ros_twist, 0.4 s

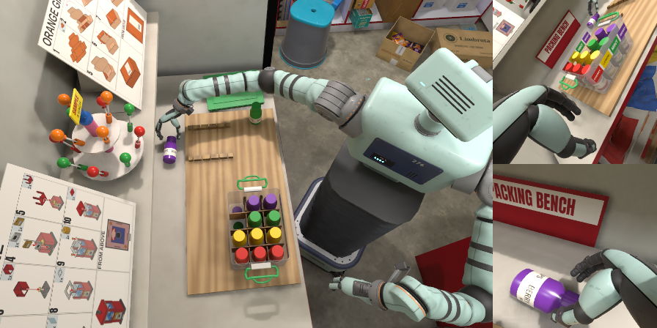R 297 -738 58, 49 32 -82, 55 -84 0, 52, tips 12 7 105, 17 71 106, 3 72 105. L 467 30 195, 0 0 -100, -31 95 0, 40, tips 12 -13 105, 18 -65 106, 4 -66 105. Base. Camera 680 -164 1109, -38 -22 -90, -54 84 1

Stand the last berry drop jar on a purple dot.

right_twist: {linear: {x: -0.008, y: -0.004, z: -0.073}, angular: {x: 0.00, y: 0.00, z: 0.00}}
right_gripper: {position: 0.051}
right_thumb: {thumb_x: 0.000, thumb_y: 0.000, thumb_z: 0.000}
right_index: {index_x: 0.000, index_y: 0.000, index_z: 0.000}
right_middle: {middle_x: 0.000, middle_y: 0.000, middle_z: 0.000}
left_twist: {linear: {x: 0.000, y: 0.000, z: 0.000}, angular: {x: 0.00, y: 0.00, z: 0.00}}
left_gripper: {position: 0.040}
left_thumb: {thumb_x: 0.000, thumb_y: 0.000, thumb_z: 0.000}
left_index: {index_x: 0.000, index_y: 0.000, index_z: 0.000}
left_middle: {middle_x: 0.000, middle_y: 0.000, middle_z: 0.000}
cmd_vel: {linear: {x: 0.000, y: 0.000}, angular: {z: 0.000}}
